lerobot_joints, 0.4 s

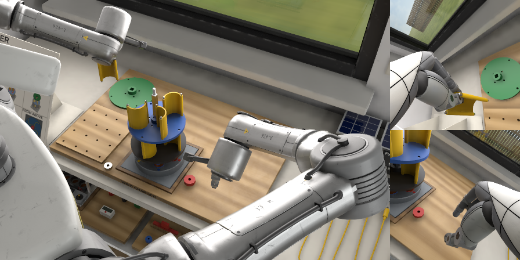R joints 90 26 -104 96 -133 36 -93, 539 104 140, -9 15 -98, 83 56 0, 23, tips 14 24 134, 16 78 136, 7 46 80, -11 43 71. L joints 37 89 -60 118 41 -89 94, 513 592 233, -24 23 -94, -62 -79 -4, 0, tips 17 -40 135, 19 -53 135, 7 -48 68, -11 -46 60. Torso joints 833. Camera 39 -471 1086, 42 56 -72, 80 -60 0
{"right_j1.pos": 90.4, "right_j2.pos": 26.3, "right_j3.pos": -103.8, "right_j4.pos": 96.2, "right_j5.pos": -133.4, "right_j6.pos": 35.6, "right_j7.pos": -93.3, "right_grip.pos": 22, "right_thumb_x.pos": 14.1, "right_thumb_y.pos": 23.6, "right_thumb_z.pos": 134.4, "right_index_x.pos": 16.2, "right_index_y.pos": 78.2, "right_index_z.pos": 135.6, "right_middle_x.pos": 7.1, "right_middle_y.pos": 46.4, "right_middle_z.pos": 79.9, "right_ring_x.pos": -10.7, "right_ring_y.pos": 43.3, "right_ring_z.pos": 71.2, "left_j1.pos": 36.6, "left_j2.pos": 88.5, "left_j3.pos": -59.7, "left_j4.pos": 117.7, "left_j5.pos": 41.4, "left_j6.pos": -89.3, "left_j7.pos": 94.4, "left_grip.pos": 0, "left_thumb_x.pos": 16.8, "left_thumb_y.pos": -40.0, "left_thumb_z.pos": 134.7, "left_index_x.pos": 18.8, "left_index_y.pos": -53.4, "left_index_z.pos": 134.9, "left_middle_x.pos": 6.8, "left_middle_y.pos": -48.4, "left_middle_z.pos": 67.5, "left_ring_x.pos": -10.7, "left_ring_y.pos": -46.5, "left_ring_z.pos": 60.5, "t1.pos": 833.3}

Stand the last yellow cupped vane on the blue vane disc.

{"right_j1.pos": 90.4, "right_j2.pos": 26.4, "right_j3.pos": -103.8, "right_j4.pos": 96.4, "right_j5.pos": -133.5, "right_j6.pos": 35.7, "right_j7.pos": -93.2, "right_grip.pos": 22, "right_thumb_x.pos": 13.6, "right_thumb_y.pos": 22.9, "right_thumb_z.pos": 134.3, "right_index_x.pos": 16.2, "right_index_y.pos": 77.7, "right_index_z.pos": 135.6, "right_middle_x.pos": 7.0, "right_middle_y.pos": 46.5, "right_middle_z.pos": 80.1, "right_ring_x.pos": -10.7, "right_ring_y.pos": 43.5, "right_ring_z.pos": 71.1, "left_j1.pos": 46.7, "left_j2.pos": 79.7, "left_j3.pos": -56.2, "left_j4.pos": 108.8, "left_j5.pos": 51.2, "left_j6.pos": -108.9, "left_j7.pos": 100.5, "left_grip.pos": 0, "left_thumb_x.pos": 18.0, "left_thumb_y.pos": -56.2, "left_thumb_z.pos": 129.6, "left_index_x.pos": 20.0, "left_index_y.pos": -42.9, "left_index_z.pos": 130.5, "left_middle_x.pos": 6.8, "left_middle_y.pos": -48.5, "left_middle_z.pos": 67.4, "left_ring_x.pos": -10.7, "left_ring_y.pos": -46.6, "left_ring_z.pos": 60.5, "t1.pos": 833.2}
